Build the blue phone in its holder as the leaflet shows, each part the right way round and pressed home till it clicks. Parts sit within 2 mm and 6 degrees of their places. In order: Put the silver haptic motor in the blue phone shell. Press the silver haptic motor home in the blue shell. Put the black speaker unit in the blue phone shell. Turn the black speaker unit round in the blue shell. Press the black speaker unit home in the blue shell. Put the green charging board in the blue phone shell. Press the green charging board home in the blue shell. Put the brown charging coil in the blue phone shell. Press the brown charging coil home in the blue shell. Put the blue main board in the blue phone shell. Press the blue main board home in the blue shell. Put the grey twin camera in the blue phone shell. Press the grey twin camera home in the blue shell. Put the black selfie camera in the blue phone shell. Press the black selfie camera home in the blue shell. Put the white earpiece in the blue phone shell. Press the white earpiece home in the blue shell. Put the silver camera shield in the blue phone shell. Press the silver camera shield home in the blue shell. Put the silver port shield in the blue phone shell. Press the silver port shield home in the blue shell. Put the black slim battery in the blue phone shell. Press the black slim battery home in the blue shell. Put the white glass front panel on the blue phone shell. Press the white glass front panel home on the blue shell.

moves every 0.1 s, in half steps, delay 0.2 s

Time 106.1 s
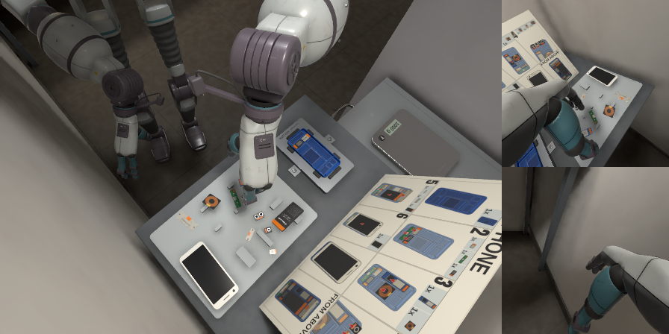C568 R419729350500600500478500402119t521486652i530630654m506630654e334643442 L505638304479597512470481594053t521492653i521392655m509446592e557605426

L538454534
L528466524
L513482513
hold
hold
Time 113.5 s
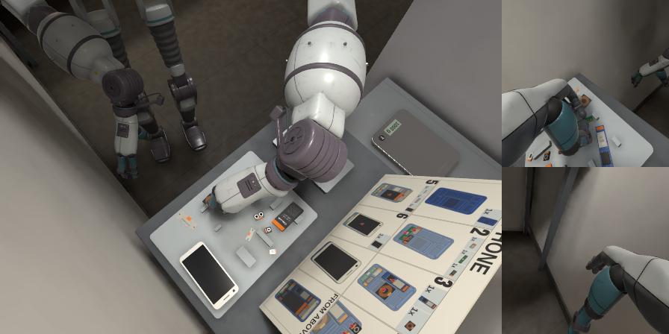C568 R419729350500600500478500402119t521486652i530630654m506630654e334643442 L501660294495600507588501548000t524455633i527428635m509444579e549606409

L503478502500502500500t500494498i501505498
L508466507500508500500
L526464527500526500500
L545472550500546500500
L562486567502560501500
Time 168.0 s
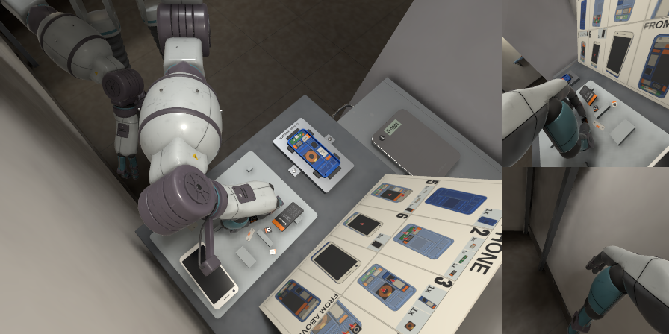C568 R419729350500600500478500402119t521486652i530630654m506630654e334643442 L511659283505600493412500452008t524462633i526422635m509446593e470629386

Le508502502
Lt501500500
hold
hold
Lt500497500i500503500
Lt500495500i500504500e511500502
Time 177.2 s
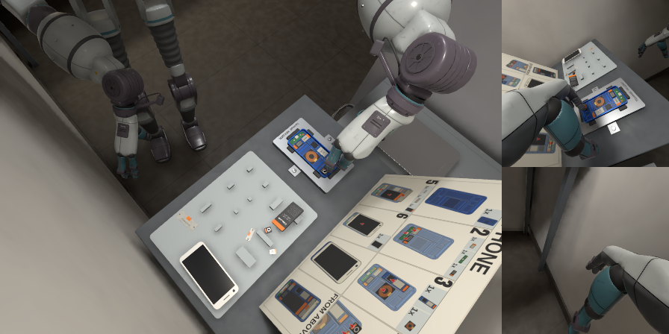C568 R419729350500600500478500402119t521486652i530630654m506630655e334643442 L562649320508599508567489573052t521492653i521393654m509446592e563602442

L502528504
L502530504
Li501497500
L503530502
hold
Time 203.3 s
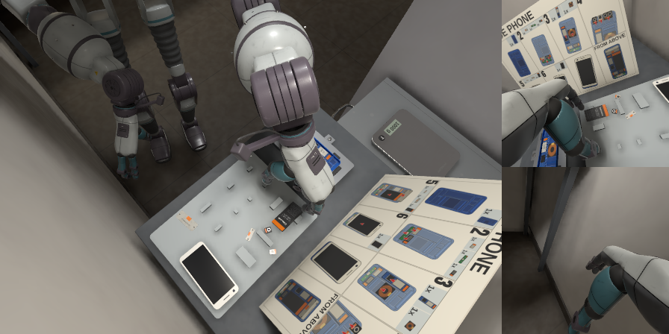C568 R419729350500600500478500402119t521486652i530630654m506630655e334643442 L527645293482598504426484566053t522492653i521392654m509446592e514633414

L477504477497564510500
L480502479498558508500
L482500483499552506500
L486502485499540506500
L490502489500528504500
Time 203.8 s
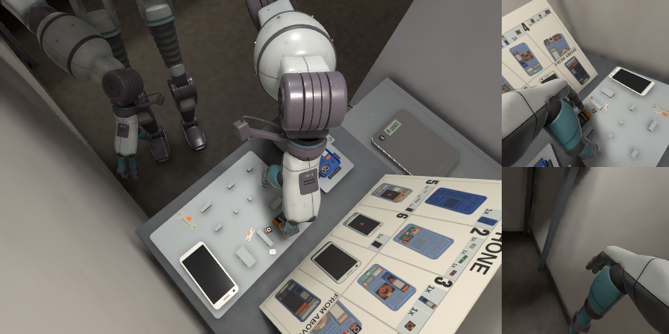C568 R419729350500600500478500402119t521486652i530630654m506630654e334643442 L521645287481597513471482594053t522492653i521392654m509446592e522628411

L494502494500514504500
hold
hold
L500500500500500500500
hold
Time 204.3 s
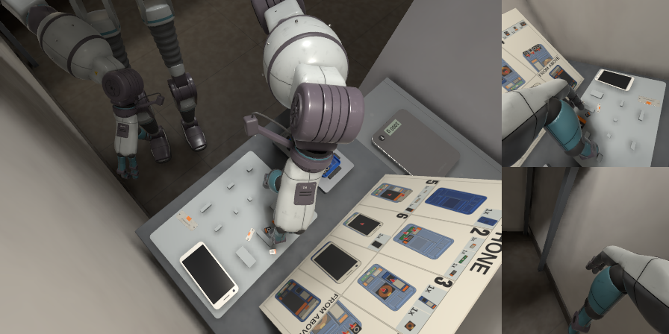C568 R419729350501600500478500402119t521486652i530630654m506630654e334643442 L519645285481597516488481597053t522492653i521392654m509446592e523627409

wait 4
L499502502
hold
hold
hold
L500514500
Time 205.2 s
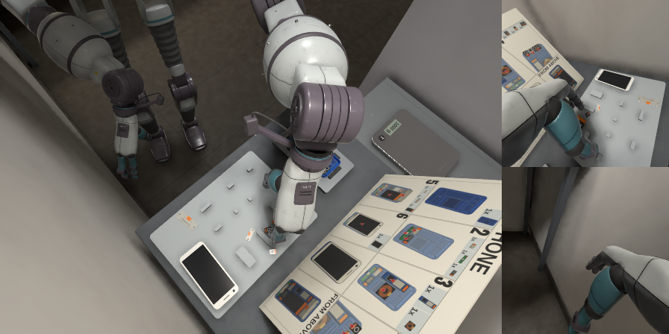C568 R419729350501600500478500402119t521486652i530630654m506630654e334643442 L519645286481597516488481597053t522492653i521392654m509446592e523627409

L499528502
L499534502
L501528503
L502520501
L501514503
L498504503
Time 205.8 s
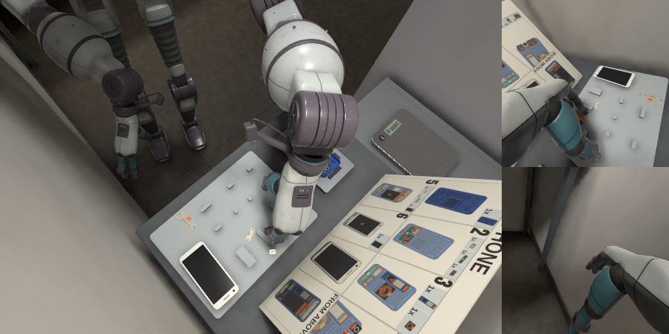C568 R419729350501600500478500402119t521486652i530630654m506630654e334643442 L519651286481597517488481597053t522492653i521392654m509446592e522628411

L498502508
L496500511
L496500514
L496500514
L497500512i500500501
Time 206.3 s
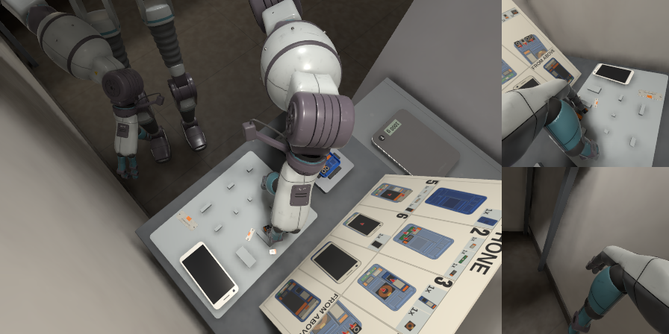C568 R419729350501600500478500402119t521486652i530630654m506630654e334643442 L519652288481597516488481597053t522492653i521392654m509446592e522629413

L498498503
L499492497
L500480496
L501468498
L500466500
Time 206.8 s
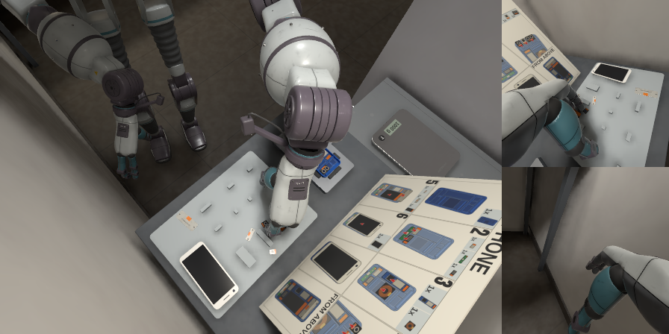C568 R419729350501600500478500402119t521486652i530630654m506630654e334643442 L518651289481597516488481597053t522492653i521392655m509446592e522629413

L500472500
L500486500
hold
hold
hold
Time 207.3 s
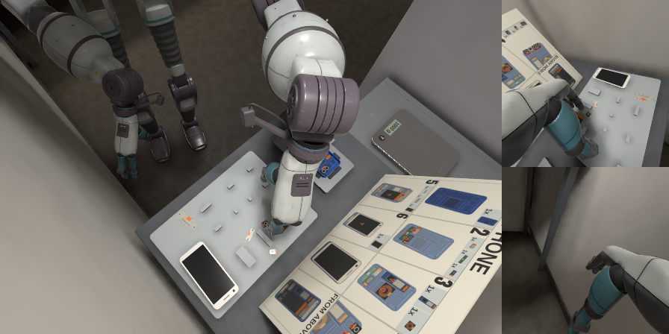C568 R419729350501600500478500402119t521486652i530630654m506630654e334643442 L518645289481597516488481597053t522492653i521392655m509446592e523628412

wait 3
L502500497498492496500t500496500i501501500
L502502492494482494500t500494497i500505498
L501510487488468488500t501491491i501508493
L501518482487460483500t502489483i501509487
L500524481486456480500t502491483i502509484
L501522479487456478500t501493490i502508488
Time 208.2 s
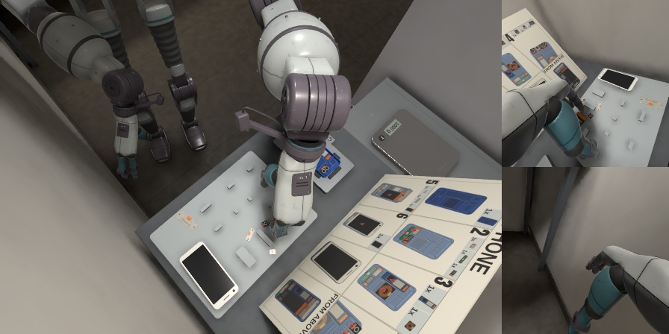C568 R419729350501600500478500402119t521486652i530630654m506630654e334643442 L519646287484598509472487595040t522483647i522400650m509446592e519631414

L501518482490464482500t500493496i502509494
L501514487494474487500t500491499i501509498
L501506494498486492500t500492500i501510500
Lt500495500i501510500
Lt500495500i500505500
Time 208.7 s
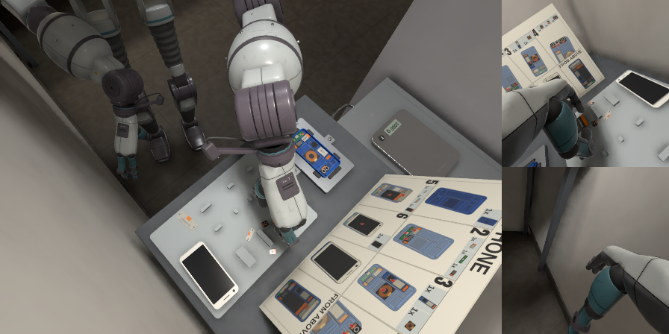C568 R419729350501600500478500402119t521486652i530630654m506630655e334643442 L520650282496600498444500583018t524469633i525415635m509446592e511635414

Lt500493500i500504500
Lt500503499i500502499
Lt501502498i501505498m500500497
Lt500501500i500501500m500500501
Lt500497501m500500501
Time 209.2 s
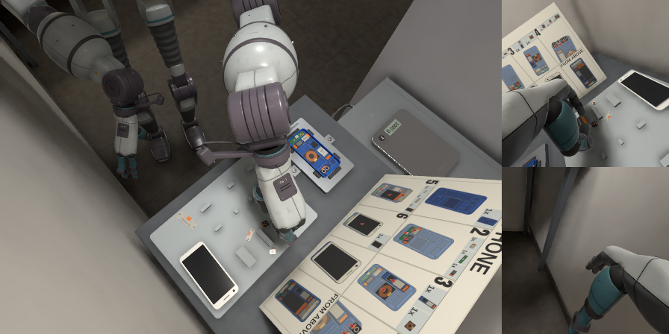C568 R419729350501600500478500402119t521486652i530630654m506630655e334643442 L520651282497600498443500582009t524464633i526423635m509446592e511635414

Lt500496501
L498504499t500499500
L496518495496498502500t500498499i500502499m500500499
L492530493494498506500t500498500i500499500m500500501
L492534493496498507500i500499500m500500501
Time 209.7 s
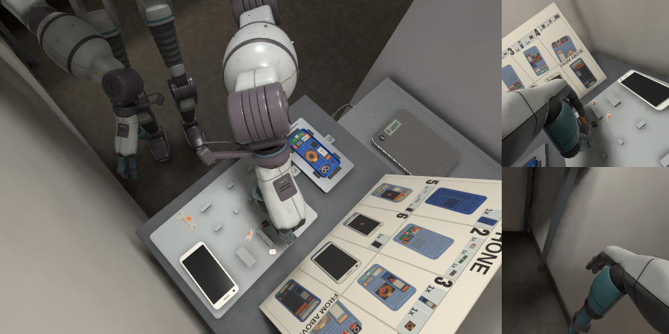C568 R419729350501600500478500402119t521486652i530630654m506630654e334643442 L520651282497600498443500582006t524462633i526424635m509446593e510635414

L494530494497500505500
L496524495
L498520499
L500512500
L500512500
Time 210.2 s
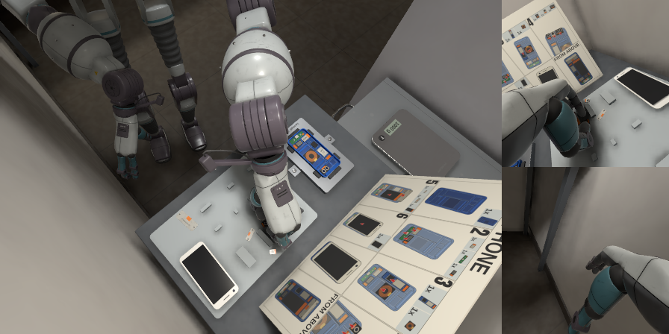C568 R419729350500600500478500402119t521486652i530630654m506630654e334643442 L518659280493600495443500582005t524460633i526424635m509446593e508637416

hold
hold
Lt500498500i500502500
L500504500t500496500i501504500
hold
Lt500496500i500504500
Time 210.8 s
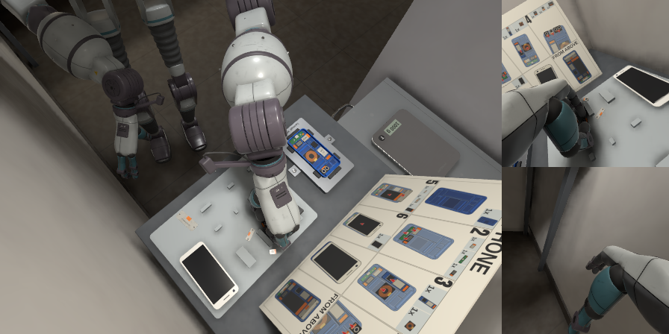C568 R419729350501600500478500402119t521486652i530630654m506630654e334643442 L518660280493600495443501582004t524460633i527424635m509446593e508637416

Lt500497500i500504500
Lt500497500i500504500
Lt500501500i500500501
Lt500499499i500502499m500500498
Lt501496498i501504498m500501496
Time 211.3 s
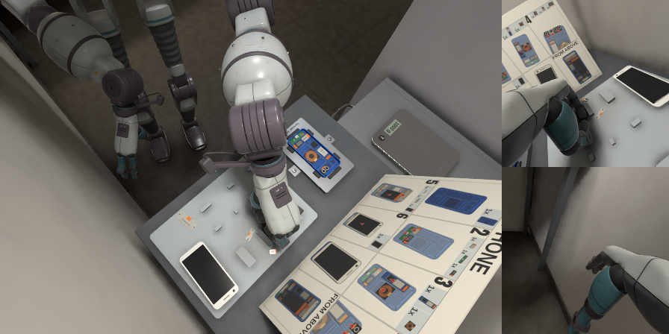C568 R419729350501600500478500402119t521486652i530630654m506630654e334643442 L518660280493600495443501582000t524456633i527429635m509446593e508637416

L499504502500500500500t500497498
Lt501495498i501505498m500500496
Lm500500496
Lt501494498i501506498m500500496
Li501506497m500500496
hold
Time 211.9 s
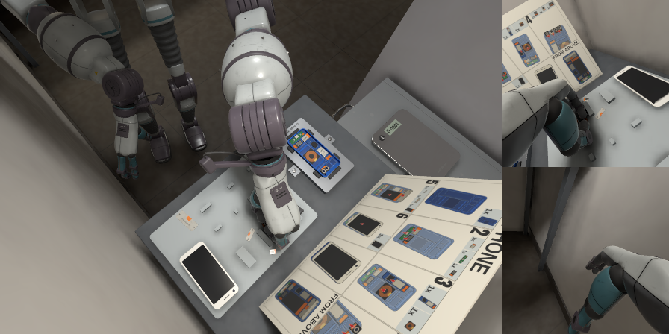C568 R419729350501600500478500402119t521486652i530630654m506630654e334643442 L518660280493600494443501582000t524456633i527429635m509446587e508637416

Lm500500496
L500500500
L500496500m500499497
L502484501
L502472504500502500500
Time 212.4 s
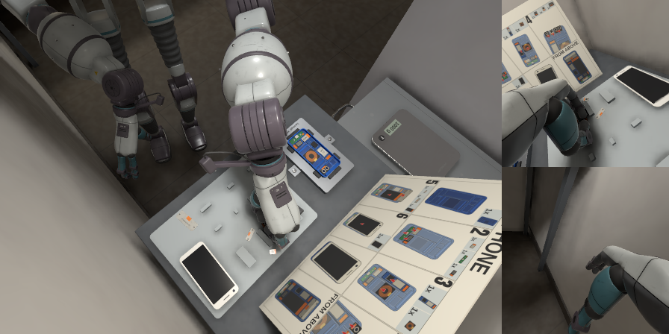C568 R419729350501600500478500402119t521486652i530630654m506630655e334643442 L518660280493600495443501582000t524456633i527429635m509446581e508637416

L517464515500516500500m500499498
L534468532500534500500
L557476548500550500500
L566490558501560503500
L571498561501566503500
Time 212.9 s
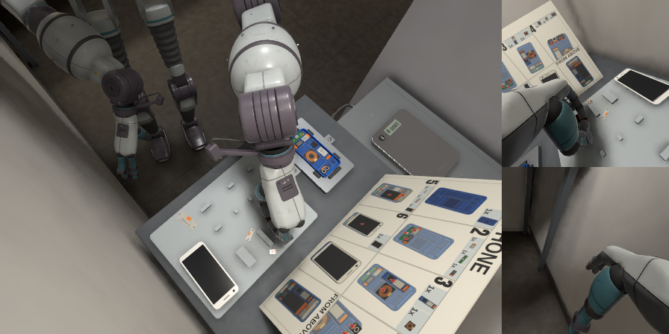C568 R419729350501600500478500402119t521486652i530630654m506630655e334643442 L522653284494600495456501590000t524456633i527429635m509445578e518634421

L571502561500568504500
L571502561500568504500
L571502561500566504500
L571500561501566503500
L570500563501566503500
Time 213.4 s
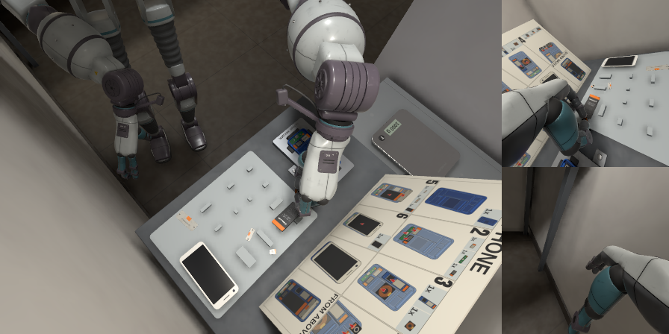C568 R419729350501600500478500402119t521486652i530630654m506630655e334643442 L539652299493600500510501599000t524456633i527429635m509445578e542623435

L566498558501562503500
L560500552502556504500
L548502540502544504500
L534502529501532503500
L519502518502520501500
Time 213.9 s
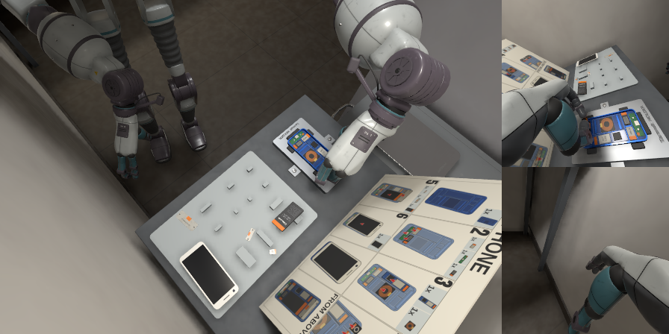C568 R419729350501600500478500402119t521486652i530630654m506630654e334643442 L555652313493600504559501581000t524456633i527429635m509445578e554612438

hold
hold
hold
L500502500
hold
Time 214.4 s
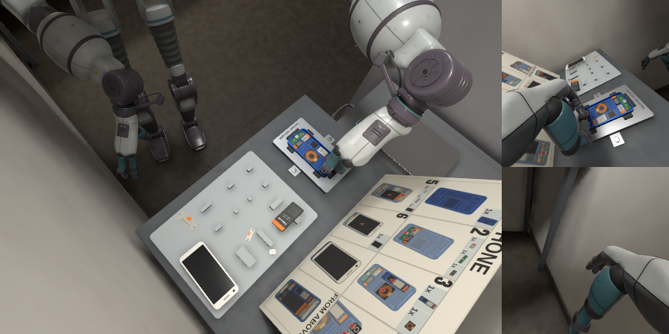C568 R419729350501600500478500402119t521486652i530630654m506630654e334643442 L559652317493600505568501574000t524456633i527429635m509445578e555611437

hold
hold
L500508500
L500514500
L500518500
L503514499
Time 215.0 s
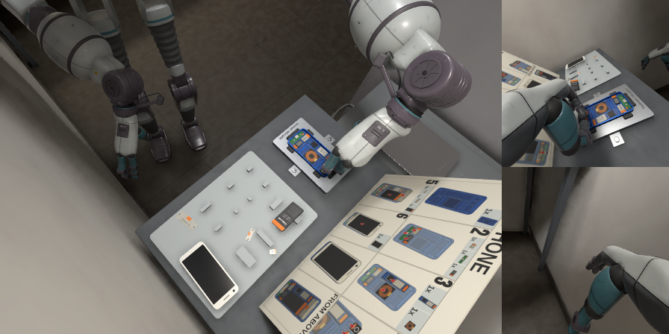C568 R419729350501600500478500402119t521486652i530630654m506630654e334643442 L559654317493600506568500574000t524456633i527429635m509445578e555611437

L502512501
L500508500
hold
hold
hold
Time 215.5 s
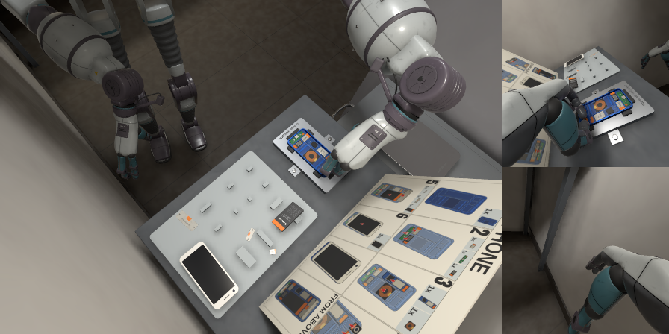C568 R419729350501600500478500402119t521486652i530630654m506630654e334643442 L559656317493600506568500574000t524456633i527429635m509445578e554612437

Lt500497499i500503499
Lt499500500i500501500
Lt500501500i500499500
hold
Lt500502500i500498500
hold
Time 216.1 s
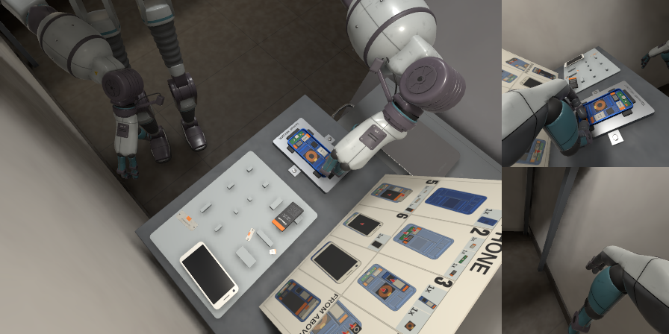C568 R419729350501600500478500402119t521486652i530630654m506630655e334643442 L559656316493600506568500574000t524456633i527428635m509445578e554612437

Lt500502500
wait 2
Lt501504501i500497500
L500498500t500508501i499493500m500501505
L500492500t500513502i498490500m500501507
L502486501t500516502i498489500m500499509
L502478501i499489500m500500508
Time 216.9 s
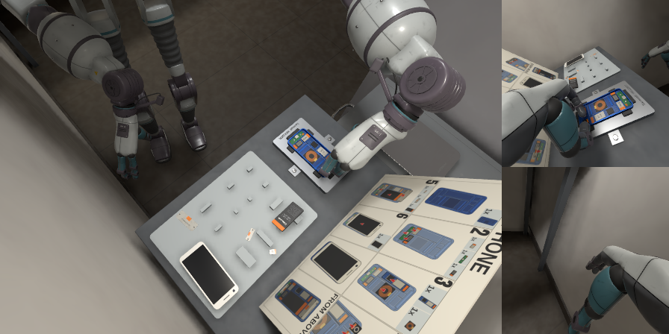C568 R419729350501600500478500402119t521486652i530630654m506630654e334643442 L559656316493600506568500574009t525463634i527422635m509445581e554612437

L502472501t499508502i498490502m500500507
L505468508499500495500t497507507i497490507
L510468515497500489500t496508513i498493511
L517476526498500480500t498507514i498490516
L523484532497500475500t502509510i499491511m500500501
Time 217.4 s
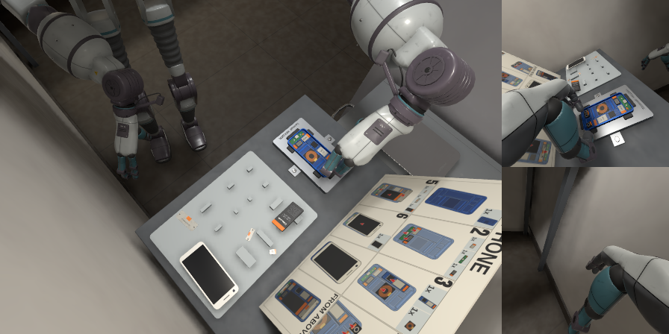C568 R419729350501600500478500402119t521486652i530630654m506630654e334643442 L560650317496600505568499574035t522481640i523404641m509445592e556609439

L524492533496502476500t502507505i499492505
L522496529495502481500t502504502
L520498526498500487500t501502500
L515498518t501501500
L510500511t498501500
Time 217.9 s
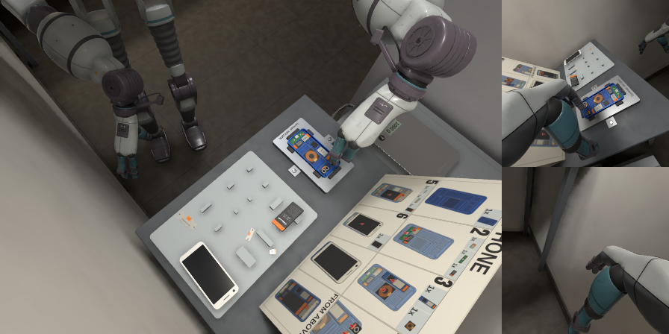C568 R419729350501600500478500402119t521486652i530630654m506630655e334643442 L566647325514599501567489573052t523491654i521392654m509445593e560606449

hold
hold
hold
L500504500
L499508502
L499514502
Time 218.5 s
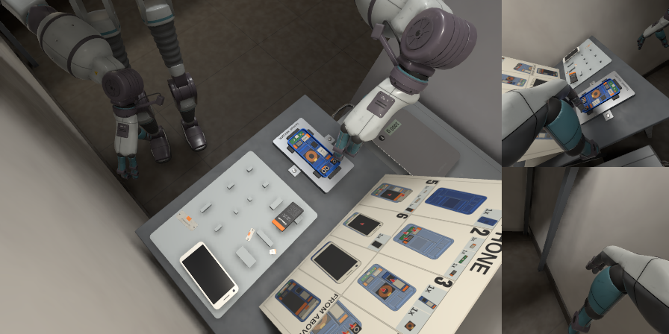C568 R419729350501600500478500402119t521486652i530630654m506630654e334643442 L568647326516599502567488574053t522492653i521392654m509445593e561606451

L502514501
L502514501
L500510500
hold
L500504500501500498500
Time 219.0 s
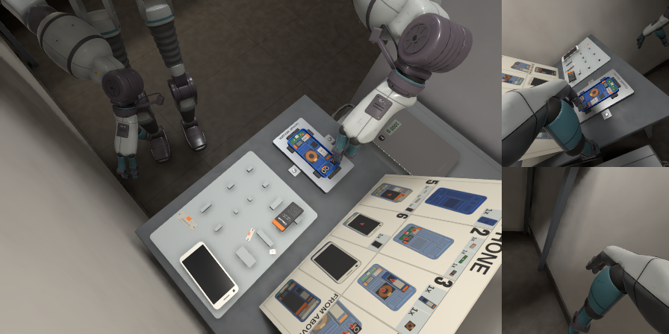C568 R419729350501600500478500402119t521486652i530630654m506630655e334643442 L568650327515599502567488574053t522492653i521392654m509445593e560607451

hold
hold
L503504499500504500500i501500501
L504504498500510500500
L505504496501514498500
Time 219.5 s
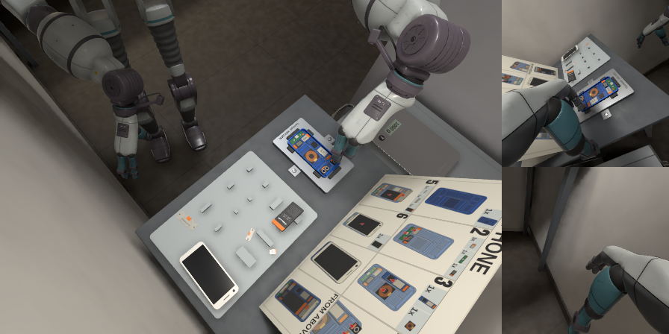C568 R419729350501600500478500402119t521486652i530630654m506630654e334643442 L568650327516599502567488574053t522492653i521392654m509445593e560607451

L505504496503514499500i501499500
L505504496503514499500
L505504496501514498500
L502504497501514498500
L502504497501514498500
